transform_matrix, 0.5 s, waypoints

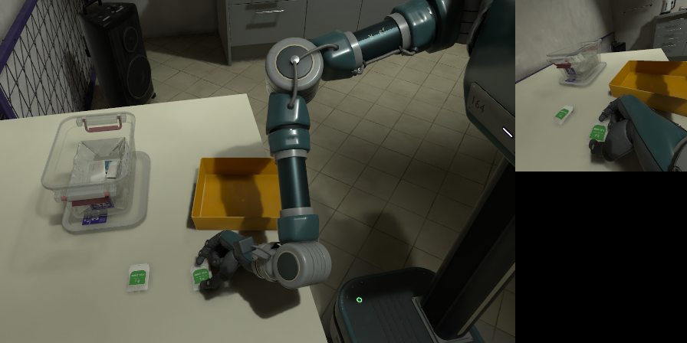R 594 21 771, 72 4 -69, 5 -100 0, 23, tips 16 20 124, 16 73 125, 6 44 75, -10 40 66, -21 39 60. Camera 574 444 1432, -14 -71 -69, -98 20 0
matrix: 0.687 0.054 0.725 0.594 0.039 -0.999 0.037 0.021 0.726 0.002 -0.688 0.771; gripper: 0.023; thumb: 0.016 0.020 0.124; index: 0.016 0.073 0.125; middle: 0.006 0.044 0.075; ring: -0.010 0.040 0.066; little: -0.021 0.039 0.060

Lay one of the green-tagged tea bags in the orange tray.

matrix: 0.688 0.057 0.723 0.599 0.039 -0.998 0.042 0.022 0.725 -0.001 -0.689 0.756; gripper: 0.013; thumb: 0.015 0.027 0.125; index: 0.015 0.067 0.125; middle: 0.006 0.043 0.074
